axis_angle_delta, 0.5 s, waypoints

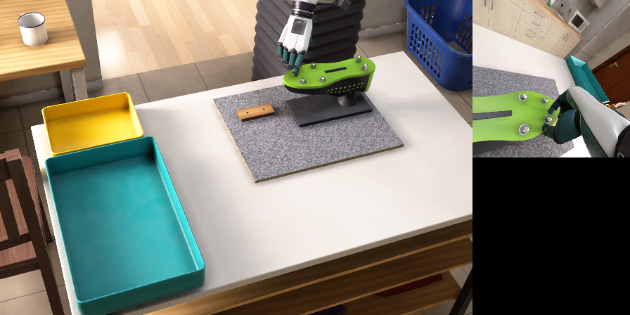R 531 -413 1010, -1 0 -100, 73 -69 0, 11, tips 15 28 124, 15 66 125, 6 44 70, -10 40 64, -21 39 59. Base. Camera 1707 -1240 2097, -62 34 -71, 45 89 4

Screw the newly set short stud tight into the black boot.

position: 0.1 0.1 0.1; rotation: 0.01 0.00 1.00 59.7; gripper: 1.1; thumb: 0.0 0.0 0.0; index: 0.0 0.0 0.0; middle: 0.0 0.0 0.3; ring: 0.0 0.0 0.1; little: 0.0 0.0 0.1
base: 0.0 0.0 0.0
